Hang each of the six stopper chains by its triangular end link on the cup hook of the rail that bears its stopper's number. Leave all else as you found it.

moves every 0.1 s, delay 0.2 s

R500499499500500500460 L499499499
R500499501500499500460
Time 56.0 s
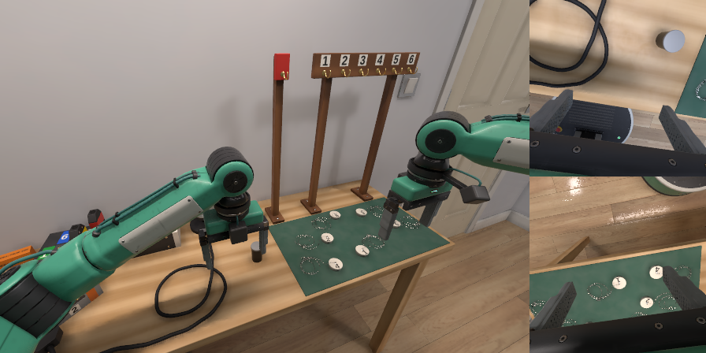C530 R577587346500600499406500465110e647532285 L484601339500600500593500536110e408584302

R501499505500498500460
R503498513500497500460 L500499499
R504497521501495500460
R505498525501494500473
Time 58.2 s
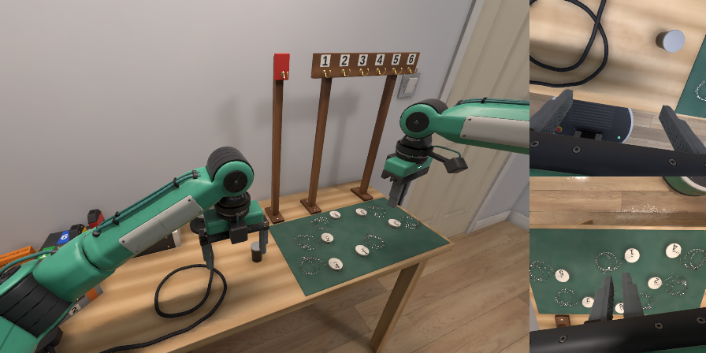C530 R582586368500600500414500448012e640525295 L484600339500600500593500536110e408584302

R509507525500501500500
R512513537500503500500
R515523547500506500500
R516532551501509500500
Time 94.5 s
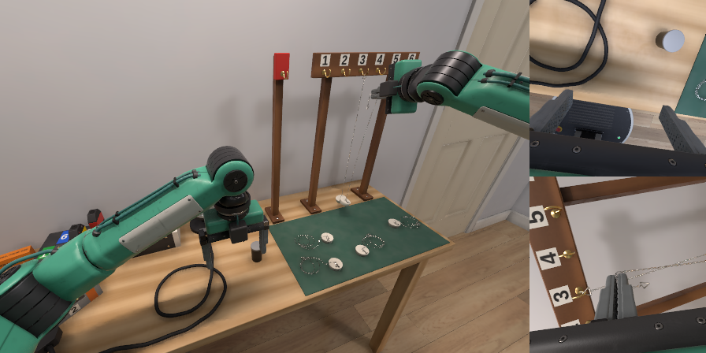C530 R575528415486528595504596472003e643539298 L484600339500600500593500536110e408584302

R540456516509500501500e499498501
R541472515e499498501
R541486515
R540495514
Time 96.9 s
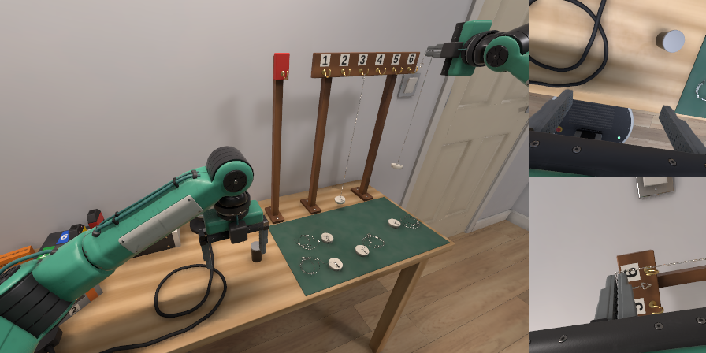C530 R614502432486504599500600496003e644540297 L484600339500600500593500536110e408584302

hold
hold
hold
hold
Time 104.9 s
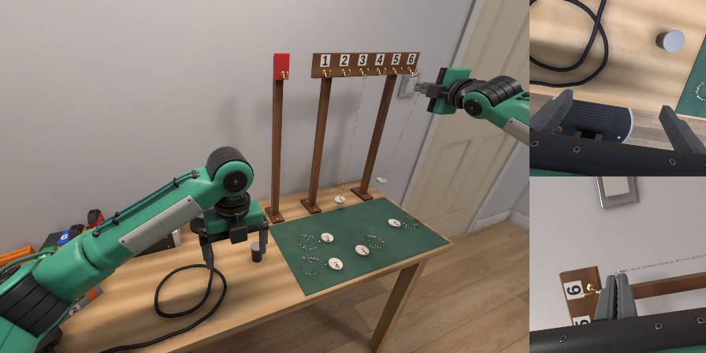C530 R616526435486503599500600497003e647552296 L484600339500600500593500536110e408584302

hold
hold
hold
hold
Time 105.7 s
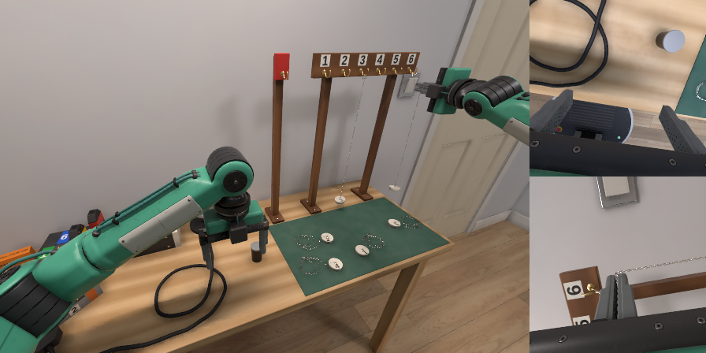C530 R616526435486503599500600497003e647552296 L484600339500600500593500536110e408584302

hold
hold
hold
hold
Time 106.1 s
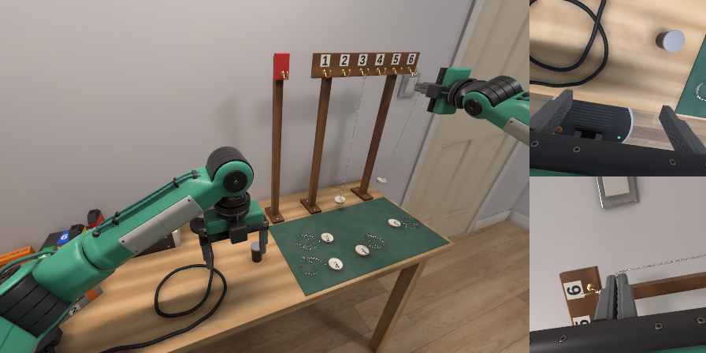C530 R616526435486503599500600497003e647552296 L484600339500600500593500536110e408584302

hold
hold
hold
hold
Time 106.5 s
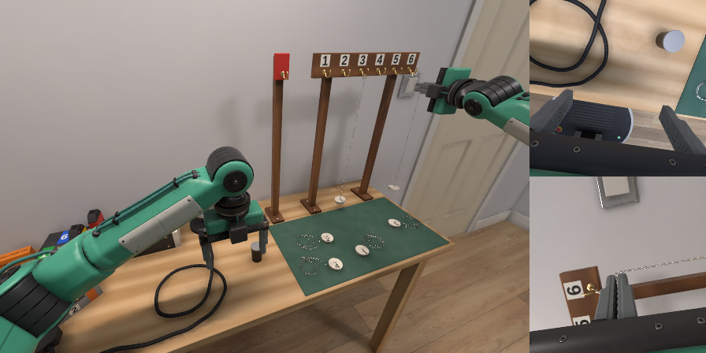C530 R616526435486503599500600497003e647552296 L484600339500600500593500536110e408584302

hold
hold
hold
hold
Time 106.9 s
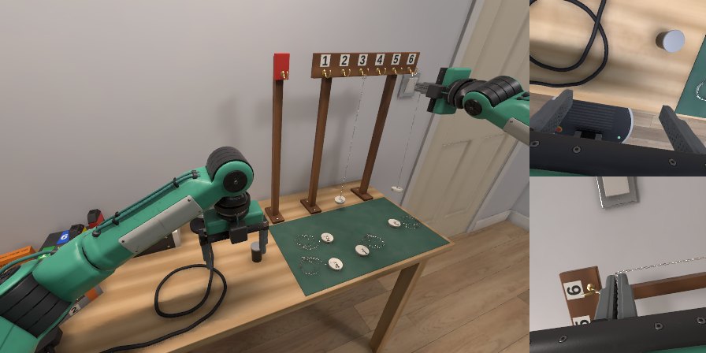C530 R616526435486503599500600497003e647552296 L484600339500600500593500536110e408584302

hold
hold
hold
hold
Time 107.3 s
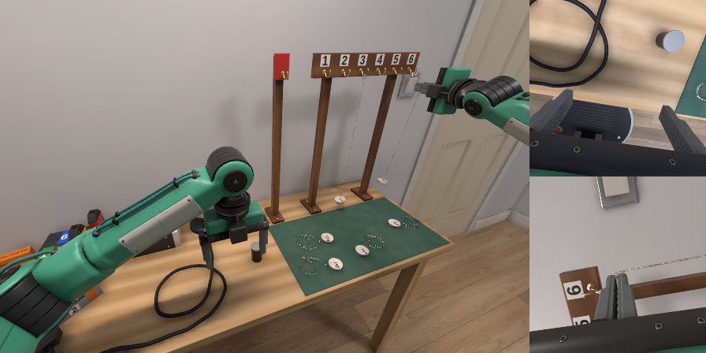C530 R616526435486503599500600497003e647552296 L484600339500600500593500536110e408584302

hold
hold
hold
hold
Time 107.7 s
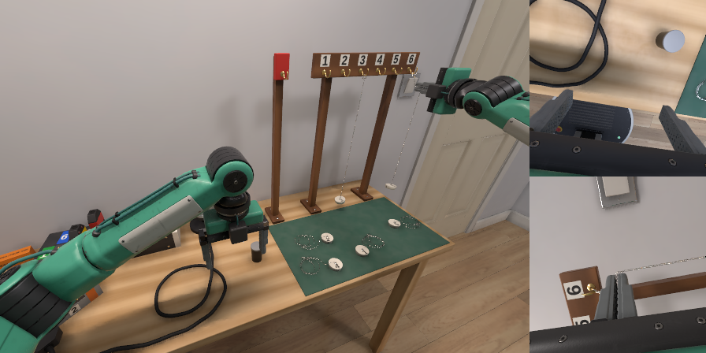C530 R616526435486503599500600497003e647552296 L484600339500600500593500536110e408584302

hold
hold
hold
R499500499500500500522
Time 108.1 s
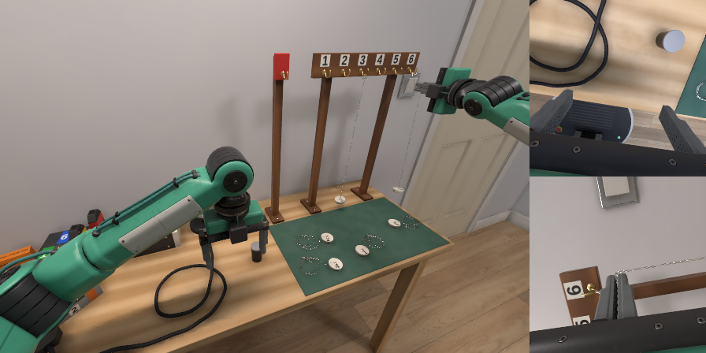C530 R616526435486503599500600497003e647552296 L484600339500600500593500536110e408584302

R500500498
R501500495500500501500
R502499491
R504502486
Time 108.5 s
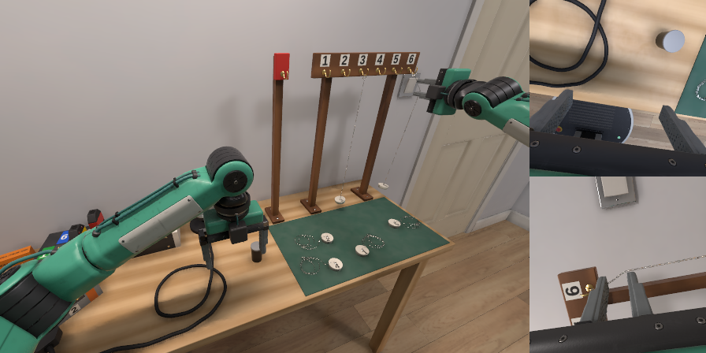C530 R616526435486504599499600496025e647553296 L484600339500600500593500536110e408584302

R505506483
R505517482497500503500
R504529483492501507500
R503541484483503514500
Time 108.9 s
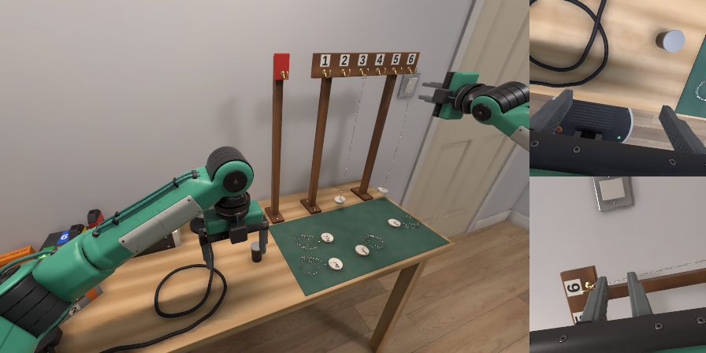C530 R618529430486504599498600496025e649560293 L484600339500600500593500536110e408584302

R503550484473505520526
R502558484465508523500
R502563484459512523500
R502565485457516522500
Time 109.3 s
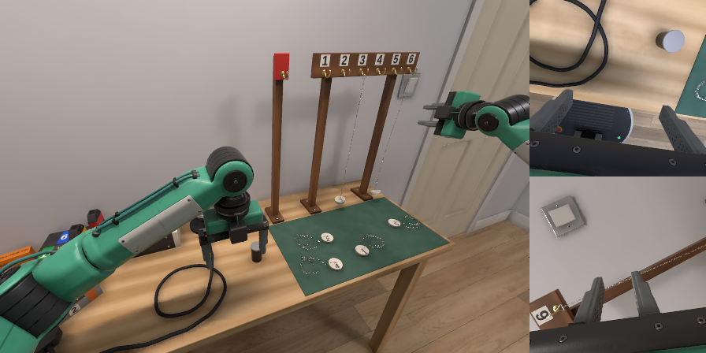C530 R619548423488530595475591468046e650571291 L484600339500600500593500536110e408584302

R502564485457520519500e492453516
R502565485458523516500
R501565485458526512500
R502564484460529508500
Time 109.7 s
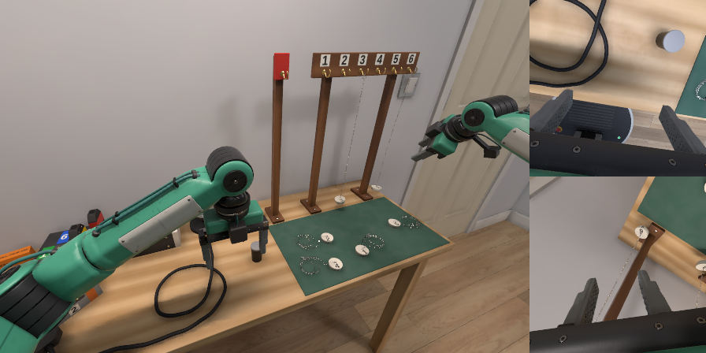C530 R621576417492577563439546435051e648558294 L484600339500600500593500536110e408584302

R502565483463530505500
R502568483471529503500
R503569484480527501500
R503556486489520500500
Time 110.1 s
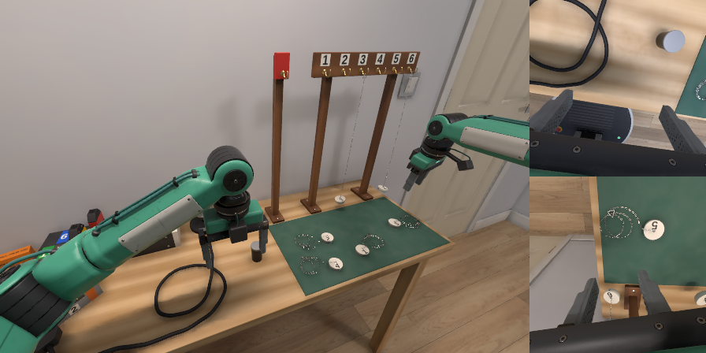C530 R622604411498599514411505454051e637539309 L484600339500600500593500536110e408584302

R502537489496513500500
R500517494500506500500
R500505497
hold
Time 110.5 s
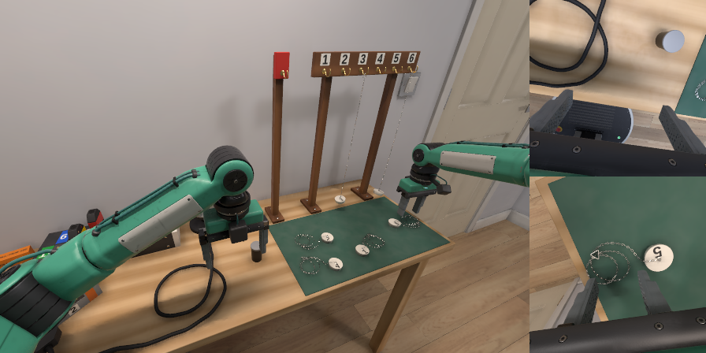C530 R623625406499600499402499479051e631542317 L484600339500600500593500536110e408584302

R499499498
hold
hold
R500498499
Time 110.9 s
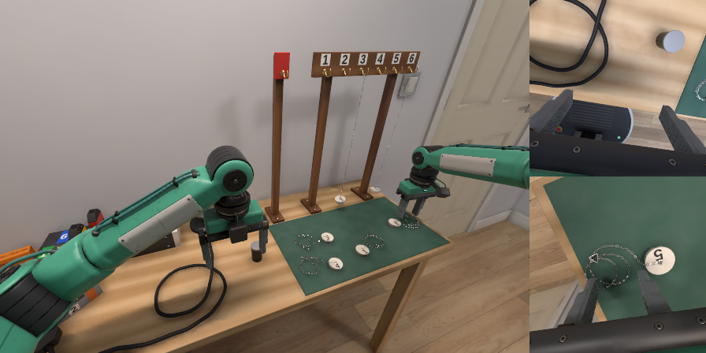C530 R623626406500600500402499479051e631542317 L484600339500600500593500536110e408584302

hold
hold
hold
hold
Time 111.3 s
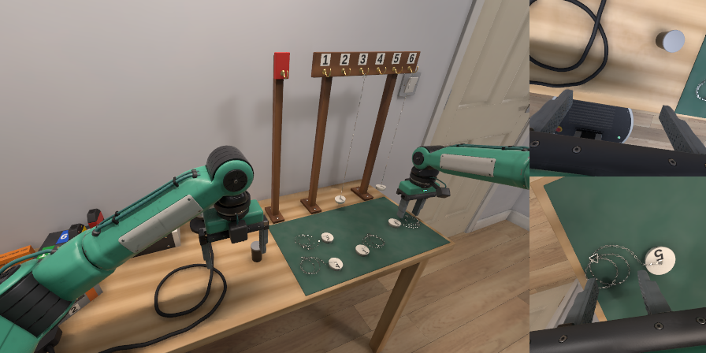C530 R623626406499600500402499479051e631542317 L484600339500600500593500536110e408584302

hold
hold
hold
hold
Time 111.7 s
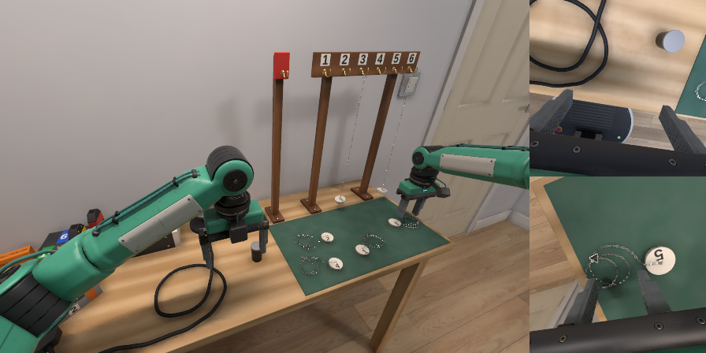C530 R623626406499600500402499479051e631542317 L484600339500600500593500536110e408584302

hold
R500498499500501500462
R500500498500502500500
R500502497500504500500
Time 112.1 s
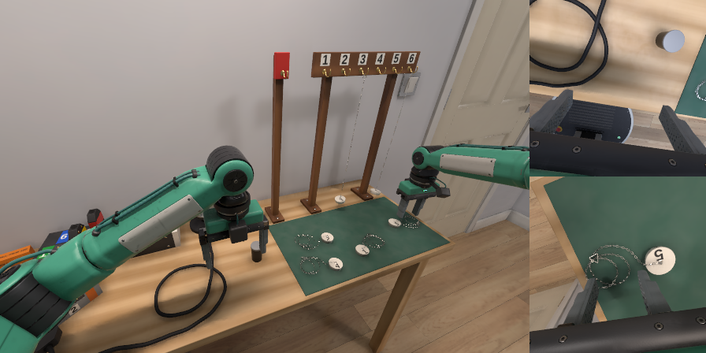C530 R623626406499600500402499479051e631542317 L484600339500600500593500536110e408584302

R500503497500505500500
R500502497500506499500
R500502497500506499500
R500502497501505500500
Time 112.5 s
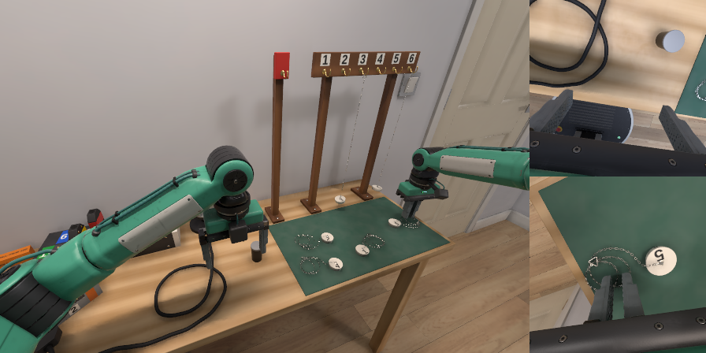C530 R623627406499600500401499485013e631543317 L484600339500600500593500536110e408584302

R500503498
R500503498500501500500
R500503499
R499503499
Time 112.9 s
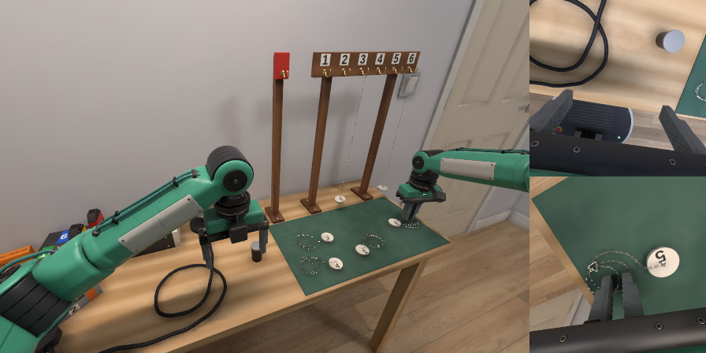C530 R624629405500600500400500490013e632543317 L484600339500600500593500536110e408584302

R499503499
R500503498
R500498499
hold
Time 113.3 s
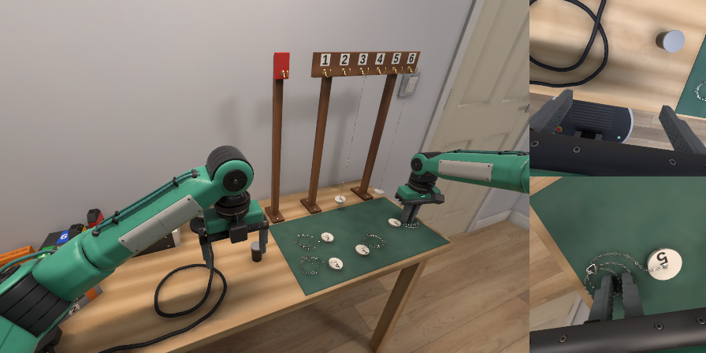C530 R624631405500600500400500491012e631543318 L484600339500600500593500536110e408584302

hold
hold
hold
hold
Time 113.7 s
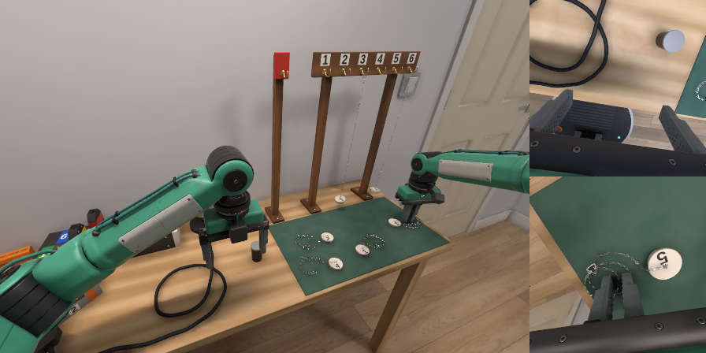C530 R624631405500600500400500491013e631543318 L484600339500600500593500536110e408584302

hold
R498499498500500500522
R496499497
R495499497
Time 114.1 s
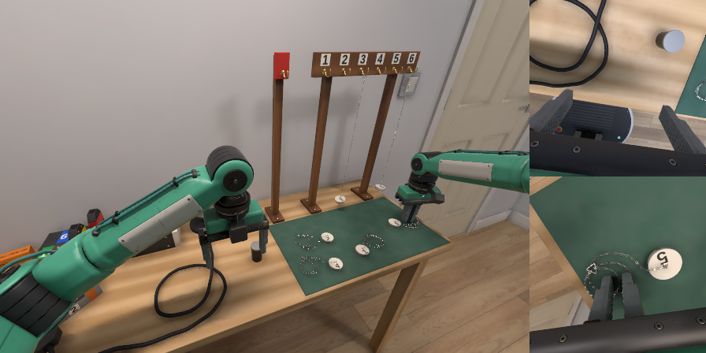C530 R624631405500600500400500491013e631543318 L484600339500600500593500536110e408584302

R495498498
R497495498
R499493498
R502494499
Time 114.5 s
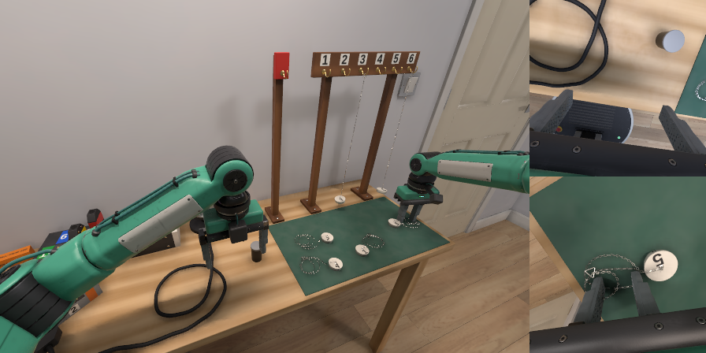C530 R622631405500600500400500491035e631543317 L484600339500600500593500536110e408584302

R504496499
R503498499
hold
hold
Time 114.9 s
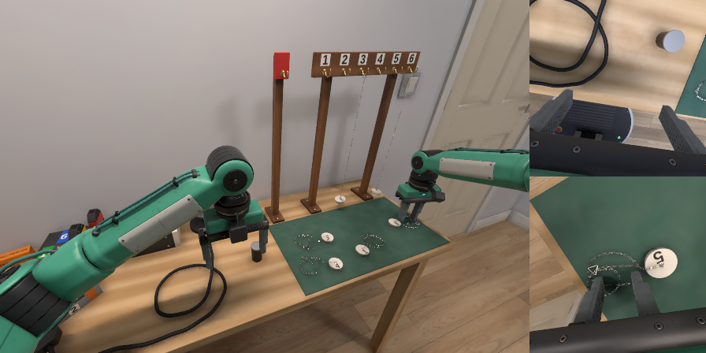C530 R623629405500600500400500491035e632543317 L484600339500600500593500536110e408584302

R500498498501500500478
hold
hold
hold
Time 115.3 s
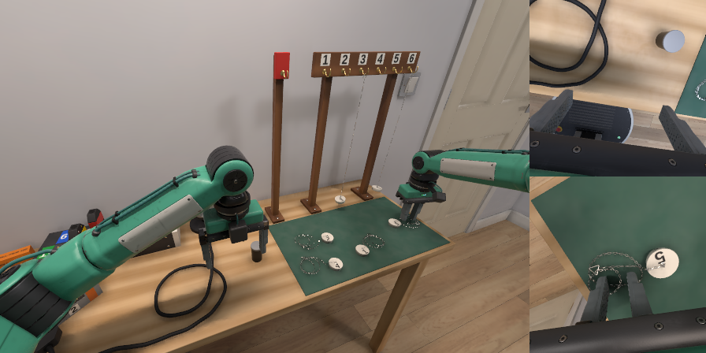C530 R624629405500600500400500491014e632543317 L484600339500600500593500536110e408584302

R499499499
R499504499
R499508499
R500506499
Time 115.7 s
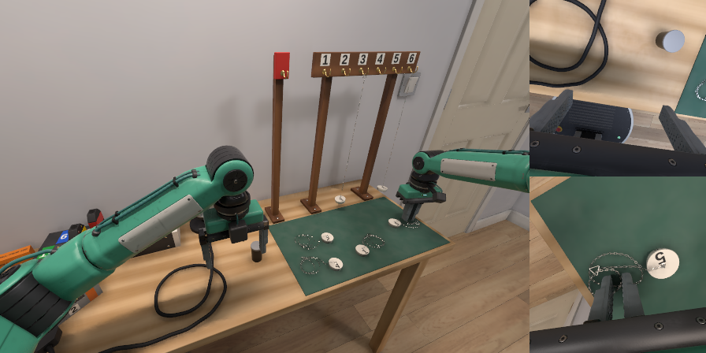C530 R623629405500600500400500491013e632543316 L484600339500600500593500536110e408584302

hold
hold
hold
hold
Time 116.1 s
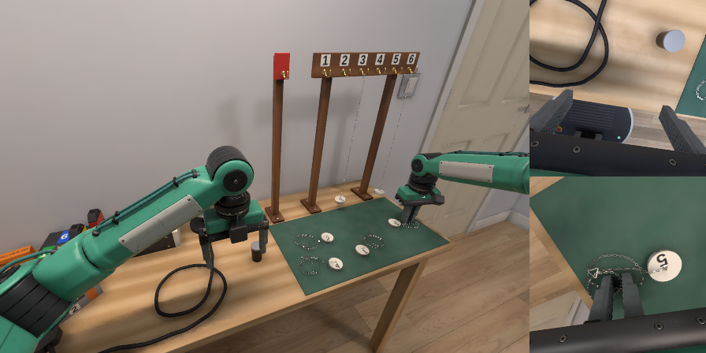C530 R624631405500600501400500491012e632544317 L484600339500600500593500536110e408584302

R500502499499500500497
hold
hold
R498502498500500500497
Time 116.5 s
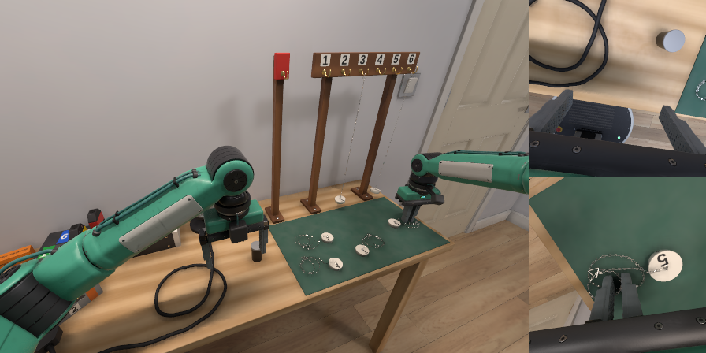C530 R624631405500600500400500491009e632544318 L484600339500600500593500536110e408584302

hold
R497502498500499501497
hold
hold
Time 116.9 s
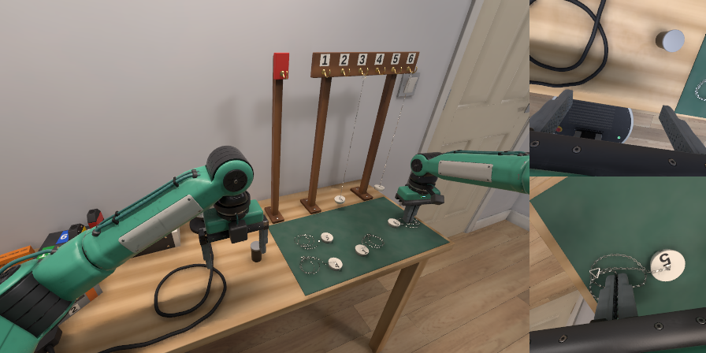C530 R624631405501600500400501491002e631543318 L484600339500600500593500536110e408584302

hold
hold
R497502499500500501507
hold
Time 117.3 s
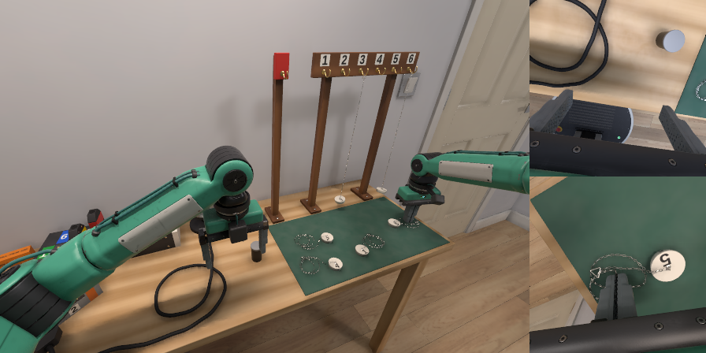C530 R624631405501600500400501491002e631544318 L484600339500600500593500536110e408584302

R497501498500499501507
R503492495
R509480491
R510461490500497500500
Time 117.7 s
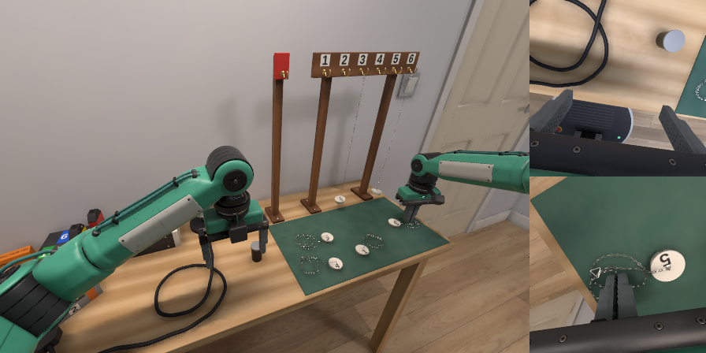C530 R624631405502600500400502491003e631543318 L484600339500600500593500536110e408584302

R506446492501492499500
R498437495505479499500 L499499498
R490434496510467498500
R483433495517458496500
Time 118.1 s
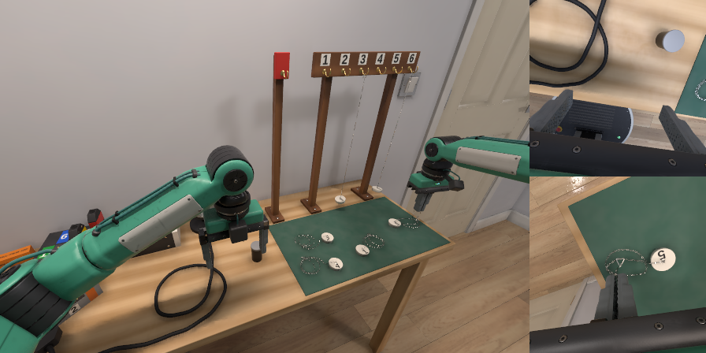C530 R627614402501600502402501481003e636542310 L484600339500600500593500536110e408584302

R478433495523453494500
R475434495528452490500 L500499499
R474434496531453485500
R476434496533456480500
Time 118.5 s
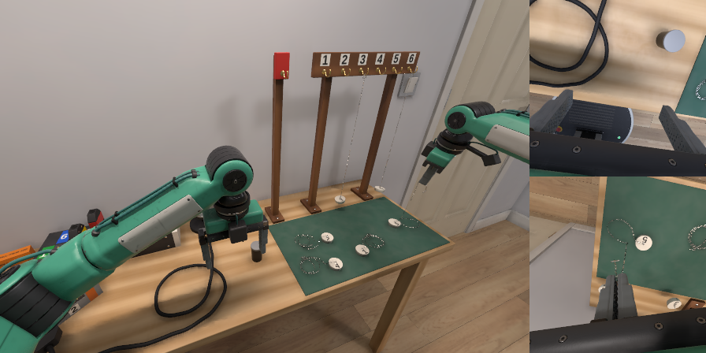C530 R620586401497596529431520430003e645547298 L484600339500600500593500536110e408584302

R480433496535461477500
R486433498535471479500e500534497
R491433500535481484500e499525497
R492433506534490492500e500513497
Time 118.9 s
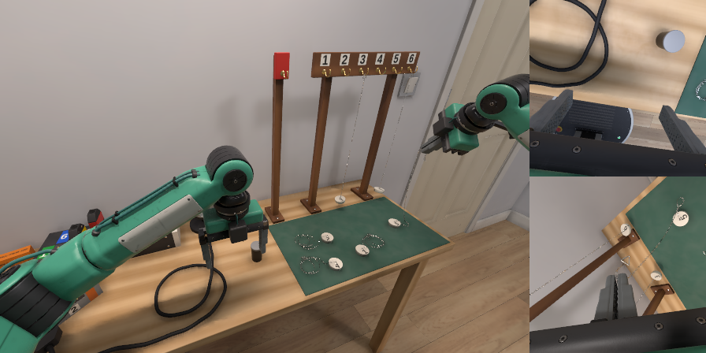C530 R611559400492572568490568427003e649568292 L484600339500600500593500536110e408584302

R489432513534496499500e499502501
R486432517531499502500
R485432518529500503500
R485437519523500503500
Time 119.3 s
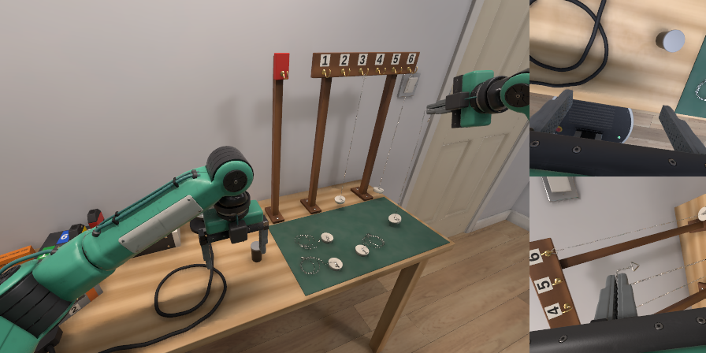C530 R607532404487534593505594466003e649574292 L484600339500600500593500536110e408584302

R484443519517499503500
R483458519510499501500
R484475519
R484488520
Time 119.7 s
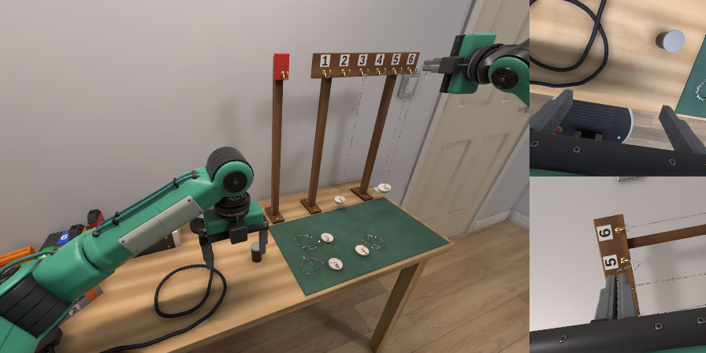C530 R601507412486505599501600495003e649558292 L484601339500600500593500536110e408584302

R484495520
R485499519e489476509
R487499516
R491499510
